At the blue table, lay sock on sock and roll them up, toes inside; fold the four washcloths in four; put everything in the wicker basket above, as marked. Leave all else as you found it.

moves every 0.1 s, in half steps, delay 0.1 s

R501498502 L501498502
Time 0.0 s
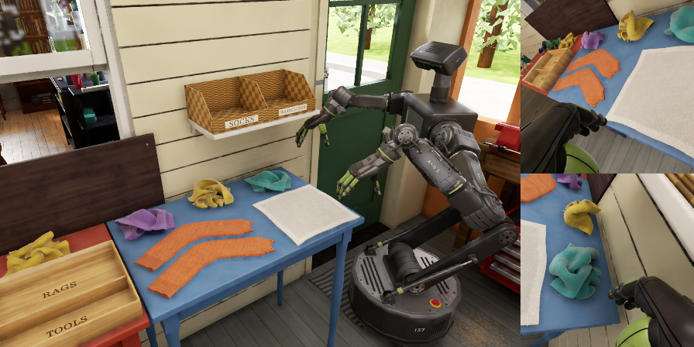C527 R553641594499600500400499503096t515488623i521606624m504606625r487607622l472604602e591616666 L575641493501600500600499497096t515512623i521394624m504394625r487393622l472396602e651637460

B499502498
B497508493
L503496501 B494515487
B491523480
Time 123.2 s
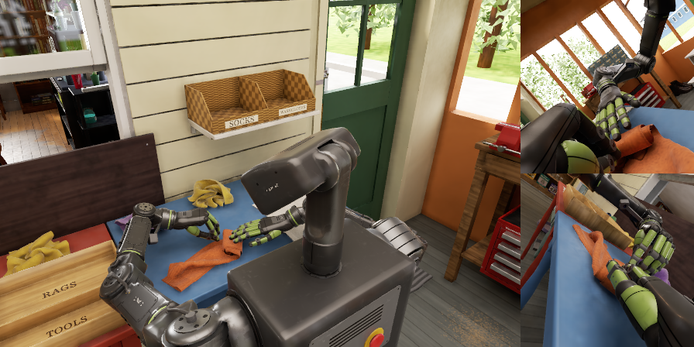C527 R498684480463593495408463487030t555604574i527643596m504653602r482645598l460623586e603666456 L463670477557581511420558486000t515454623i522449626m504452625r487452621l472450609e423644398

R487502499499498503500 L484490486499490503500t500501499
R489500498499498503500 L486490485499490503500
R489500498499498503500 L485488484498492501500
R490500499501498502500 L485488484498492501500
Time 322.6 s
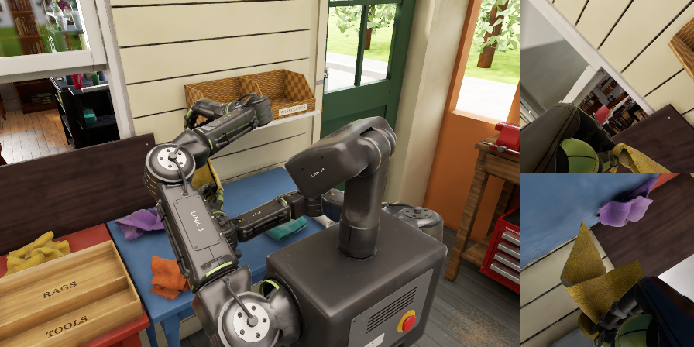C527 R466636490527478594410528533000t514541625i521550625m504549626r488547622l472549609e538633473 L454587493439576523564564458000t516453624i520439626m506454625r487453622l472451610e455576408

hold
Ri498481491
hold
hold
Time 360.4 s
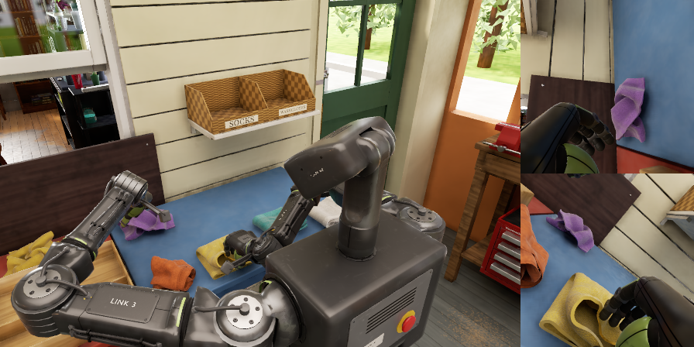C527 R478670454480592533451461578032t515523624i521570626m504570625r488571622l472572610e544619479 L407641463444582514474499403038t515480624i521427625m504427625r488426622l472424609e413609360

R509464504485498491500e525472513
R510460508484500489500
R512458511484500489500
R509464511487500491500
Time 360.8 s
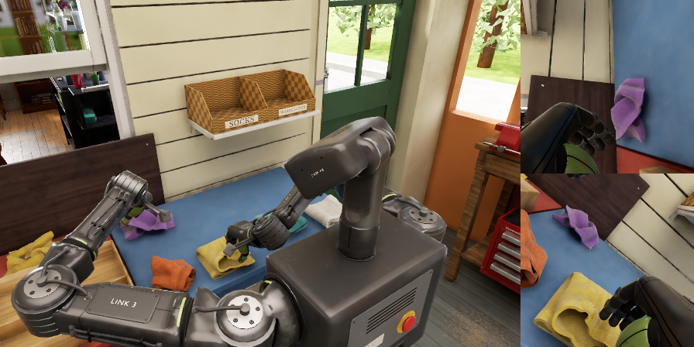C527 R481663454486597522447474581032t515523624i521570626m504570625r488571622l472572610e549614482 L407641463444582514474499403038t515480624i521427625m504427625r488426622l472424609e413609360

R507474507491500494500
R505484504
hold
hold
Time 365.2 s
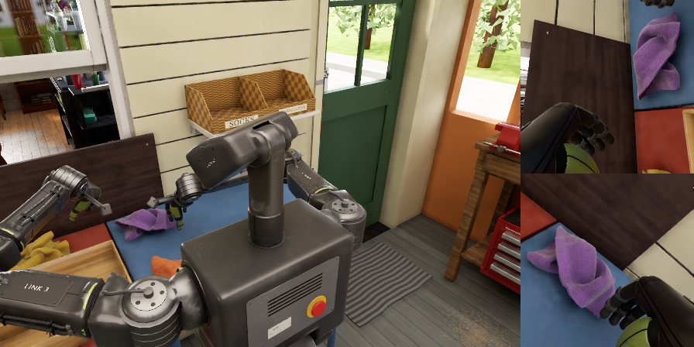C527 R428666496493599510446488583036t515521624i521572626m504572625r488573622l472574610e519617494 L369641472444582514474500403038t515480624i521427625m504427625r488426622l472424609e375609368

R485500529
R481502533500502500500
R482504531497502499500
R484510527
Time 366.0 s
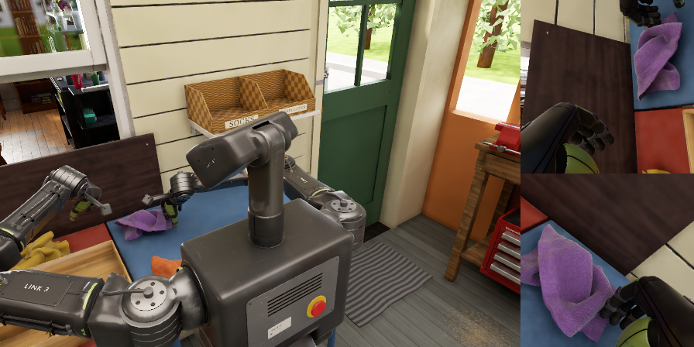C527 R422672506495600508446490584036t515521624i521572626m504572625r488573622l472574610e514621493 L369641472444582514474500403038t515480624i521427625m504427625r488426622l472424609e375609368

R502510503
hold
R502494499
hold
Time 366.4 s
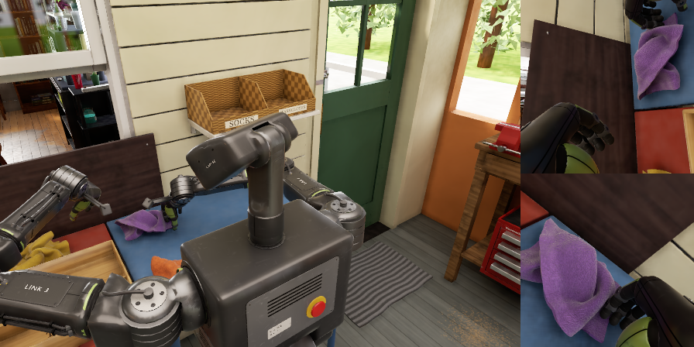C527 R421675507495600508446490584036t515521624i521572626m504572625r488573622l472574610e514622492 L369641472444582514474500403038t515480624i521427625m504427625r488426622l472424609e375609368

hold
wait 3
R503502501
R503504501
R503506501
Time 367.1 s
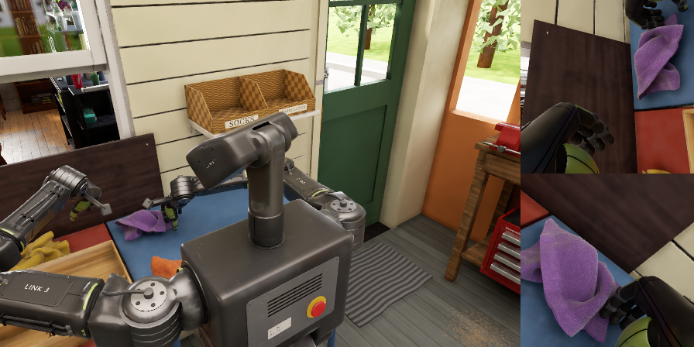C527 R421675507495600508446490584036t515521624i521572626m504572625r488573622l472574610e514623492 L369641472444582514474500403038t515480624i521427625m504427625r488426622l472424609e375609368

R502504499
R502504499
R502504499
hold
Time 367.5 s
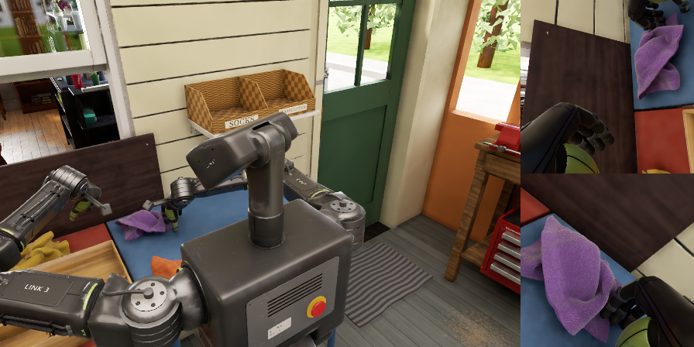C527 R421677507495600508446490584036t515521624i521572626m504572625r488573622l472574610e514623492 L369641472444582514474500403038t515480624i521427625m504427625r488426622l472424609e375609368

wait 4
R503500501
R503502501
R503504501
R503506501
hold
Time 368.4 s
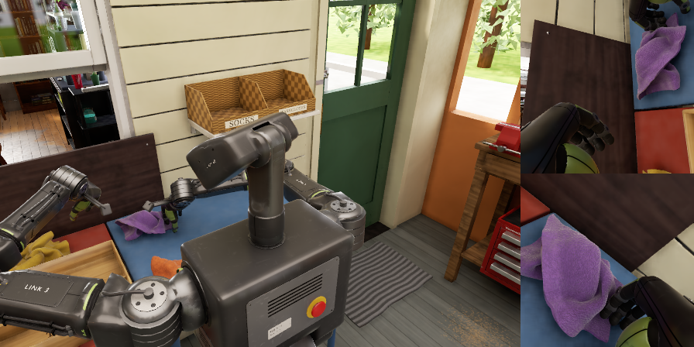C527 R421677507495600508446490584036t515521624i521572626m504572625r488573622l472574610e514624492 L369641472444582514474500403038t515480624i521427625m504427625r488426622l472424609e375609368

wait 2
R503506501500500500500t500505500i500494500m500495500r500494500l500495500
hold
Ri500494500m500495500r500494500l500495500
R503506501t501505500i500494500m500495500r500494500l500495500
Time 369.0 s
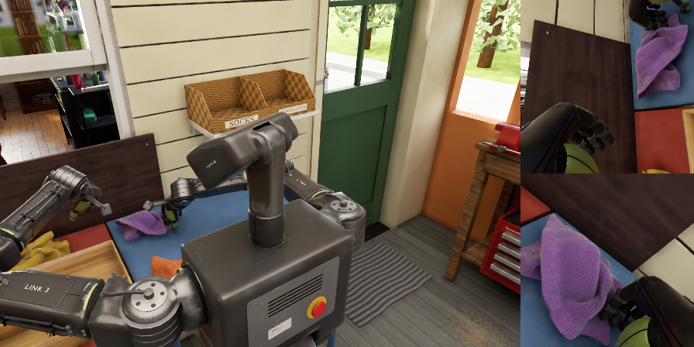C527 R421677507495600508446491584031t514522624i521568626m504568625r488568622l472570610e514624492 L369641472444582514474500403038t515480624i521427625m504427625r488426622l472424609e375609368

Rt501505500i500494500m500495500r500494500l500494500
Rt501505500i500494500m500495500r500494500l500494500
Rt500506500i500493500m500495500r500494500l501494500
Rt500506500i500493500m500495500r500494500l501494500
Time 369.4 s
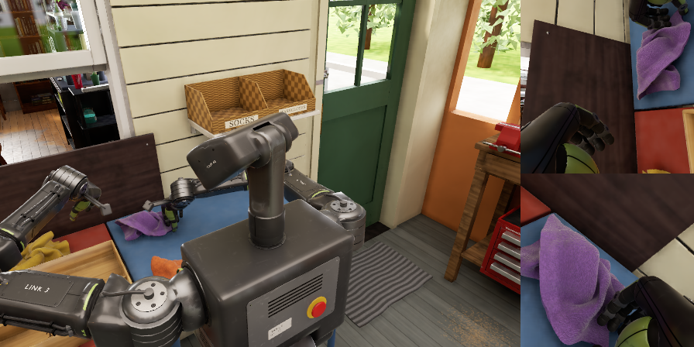C527 R421677507495600508446491584021t515526625i521561626m504562625r488561622l472564610e514624492 L369641472444582514474500403038t515480624i521427625m504427625r488426622l472424609e375609368

Rt500506500i500493499m500495500r500494500l500494500
Rt500507500i500492499m500495500r500494499l500494500
Rt500507500i500493499m500495500r500494499l500494500
Rt500508500i500494499m500495500r500495500l500494499
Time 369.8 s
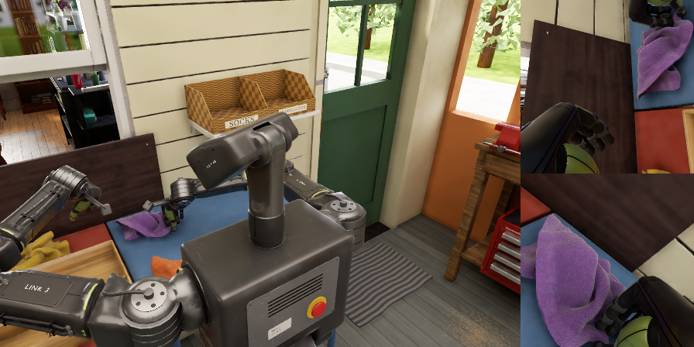C527 R421677507495600508446490584008t515531625i521553626m504555625r488552622l472555610e514624492 L369641472444582514474500403038t515480624i521427625m504427625r488426622l472424609e375609368

Rt501510499i500494498m500495500r500496500l500495499
Rt501512499i499497499m500494500r500497500
Rt501511497i499496498m500499499
R504506500t503523492i498488495m500496497
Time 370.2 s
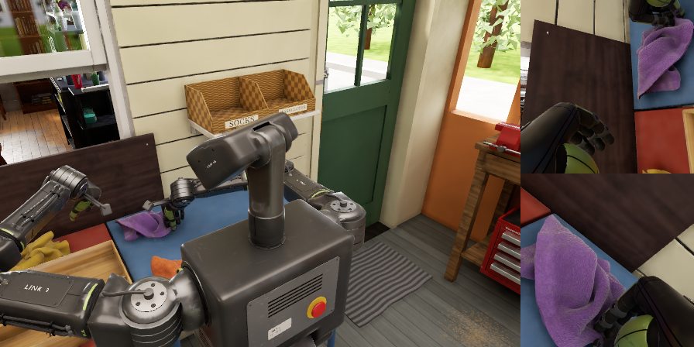C527 R421677507494600508446490584002t514534626i522551626m504550626r488548622l472549609e513624492 L369641472444582514474500403038t515480624i521427625m504427625r488426622l472424609e375609368

Rt505533486i498481492m501493496
Rt506537483i497479491m501490496
hold
hold
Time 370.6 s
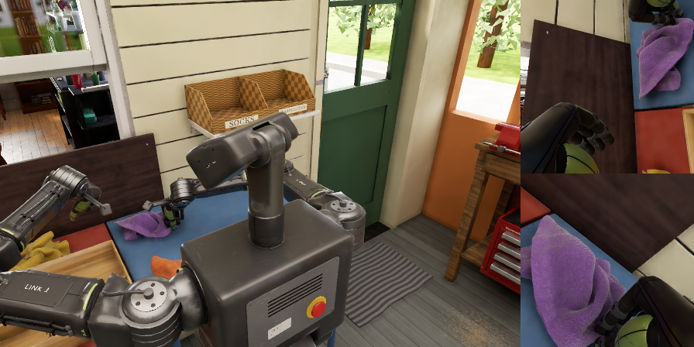C527 R421677507494600508446490584000t513536626i521550625m504550625r488547622l472549609e513624492 L369641472444582514474500403038t515480624i521427625m504427625r488426622l472424609e375609368

R504506500t506538483
hold
R504508500m501491495
hold
R504506500m500490495
hold
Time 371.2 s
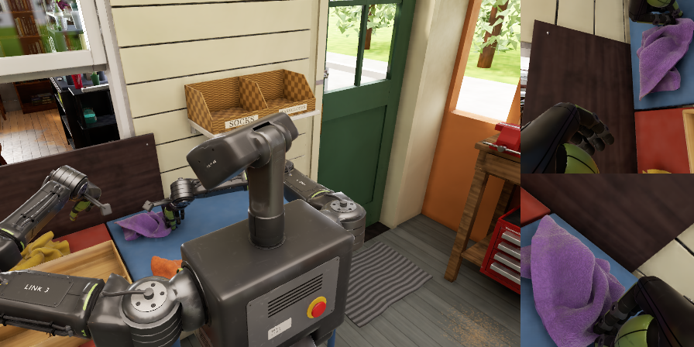C527 R421677507494599508446490584000t513536626i522549625m506550626r488547622l472549609e514624492 L369641472444582514474500403038t515480624i521427625m504427625r488426622l472424609e375609368

hold
hold
hold
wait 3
R506498501
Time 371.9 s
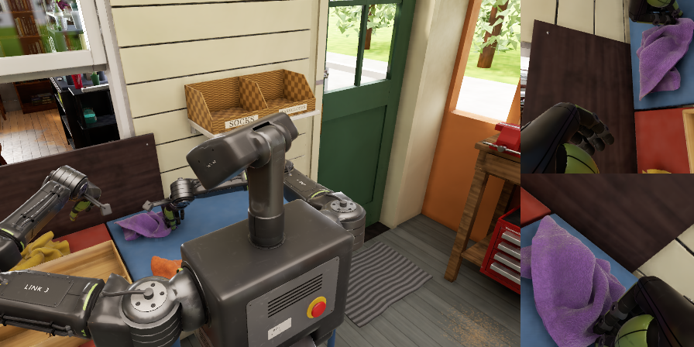C527 R421677507494600508446490584000t512536626i522549625m503550626r488547622l472549609e513624492 L369641472444582514474500403038t515480624i521427625m504427625r488426622l472424609e375609368

R506486501500500500500
R506468501503500501500
R507452500505500504500
R509442499506500506500t507536483
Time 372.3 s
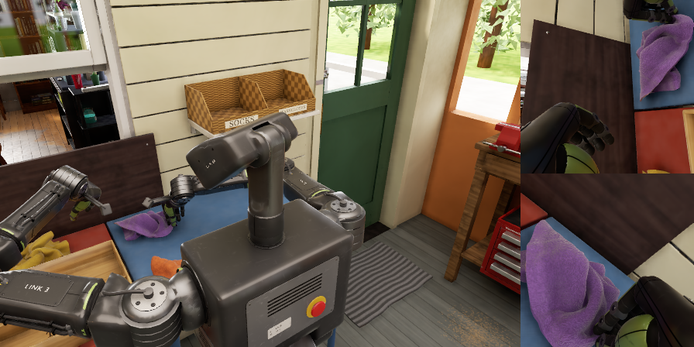C527 R421673507494599509446489584000t512538625i522548625m503551626r488547622l472549609e514623492 L369641472444582514474499403038t515480624i521427625m504427625r488426622l472424609e375609368

R510440501507500503500
R510444501507500503500e509470504
R513444501508500505500e512468504
R515446502508500505500
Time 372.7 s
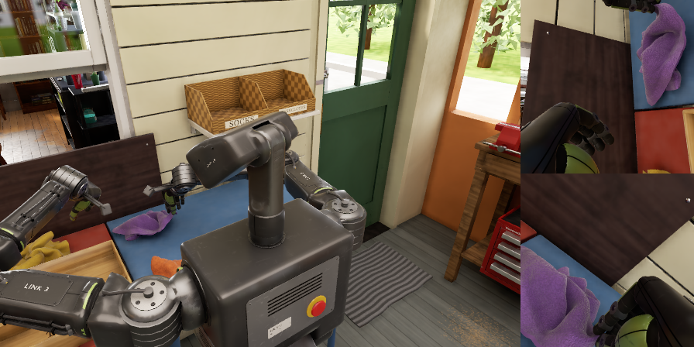C527 R423660508491599515447483583000t512538625i522548625m503551626r488547622l472549609e517617494 L369641472444582514474500403038t515480624i521427625m504427625r488426622l472424609e375609368

R515450502508500505500
R513458501505500504500
R511474502504500502500
R507486500
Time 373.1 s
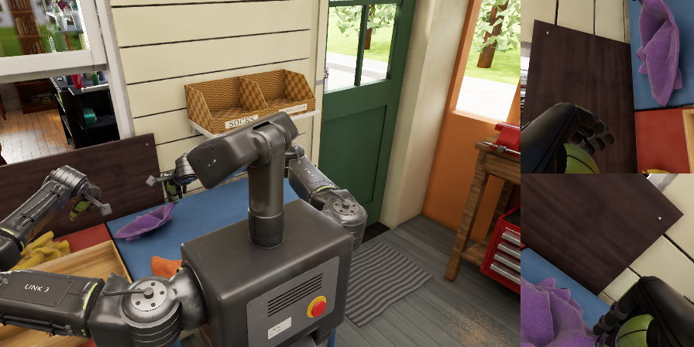C527 R425651508488597519447477582000t512538625i522548625m503551626r488547622l472549609e520612495 L369641472444582514474500403038t515480624i521427625m504427625r488426622l472424609e375609368

hold
hold
hold
R504492500
R506486501501500502500
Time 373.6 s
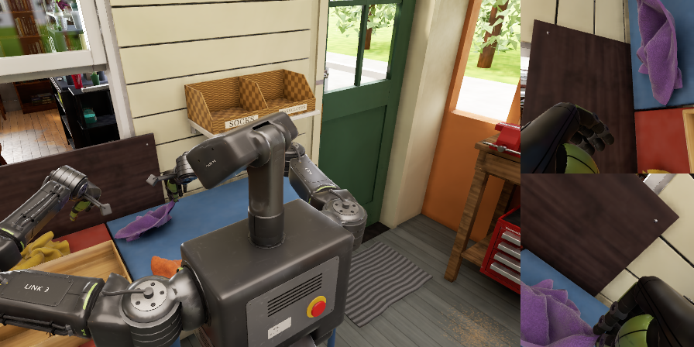C527 R426649509488597520447477582000t512538625i522548625m503551626r488547622l472549609e521611495 L369641472444582514474500403038t515480624i521427625m504427625r488426622l472424609e375609368

R507478500502500503500
R509470499505500504500
R511460502505500504500
R514452503505500504500e514472500
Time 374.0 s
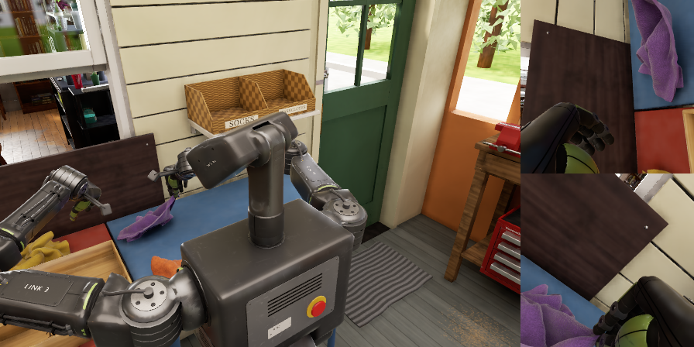C527 R427645509486596522448473581000t512538625i522548625m503551626r488547622l472549609e522610495 L369641472444582514474500403038t515480624i521427625m504427625r488426622l472424609e375609368

R515442502508500505500
R517436501509500506500
R518436503509500506500
R518434503509500506500
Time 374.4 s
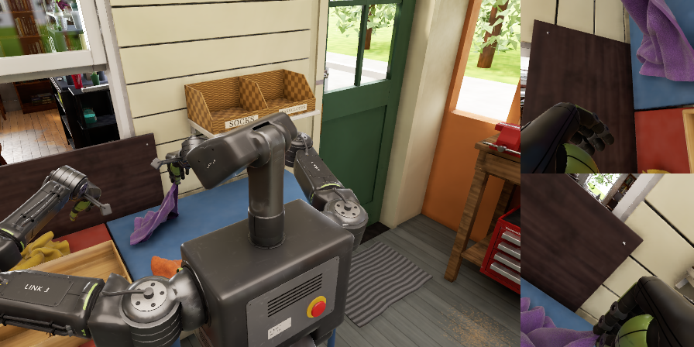C527 R430632510482594528449467579000t512538625i522548625m503551626r488547622l472549609e525604495 L369641472444582514474500403038t515480624i521427625m504427625r488426622l472424609e375609368

R521434503510502505500
R523434502509504504500
R523434502509506504500e513466494
R524434504509506504500e515466493
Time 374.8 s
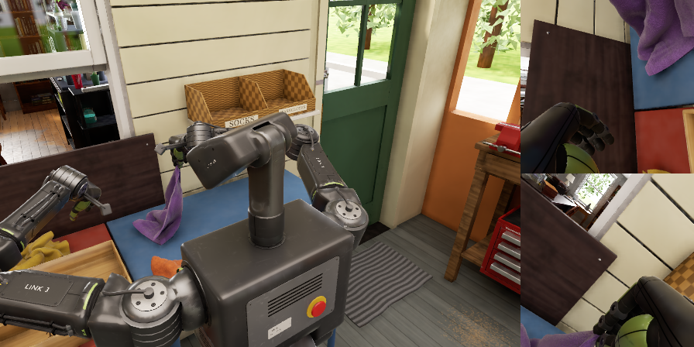C527 R434618511479591535452460578000t512538625i522548625m503551626r488547622l472549609e529598495 L369641472444582514474500403038t515480624i521427625m504427625r488426622l472424609e375609368

R524432504512506504500e512468492
R524434504512508504500e509472492
R520436502510508505500e505470490
R515440502511508502500
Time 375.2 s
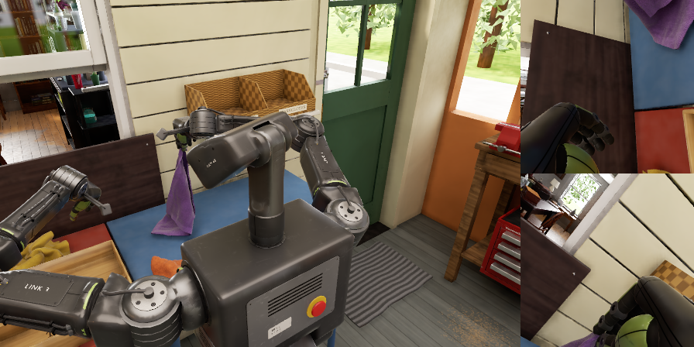C527 R438604512479588543457452576000t511538625i522548625m503551626r488547622l472549609e532591493 L369641472444582514474500403038t515480624i521427625m504427625r488426622l472424609e375609368

R510442501512516500500
R506446501513524499500
R502450499515528498500
R503452498513528499500
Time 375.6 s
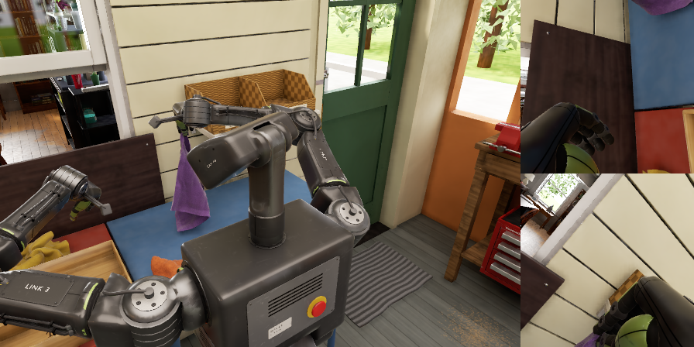C527 R440592513485583554468445577000t511538625i522548625m503551627r488547622l472549609e528584489 L369641472444582514474499403038t515480624i521427625m504427625r488426622l472424609e375609368

R503458498513524499500
R504464500512520500500
R503472501509518499500
R502476499508514497500
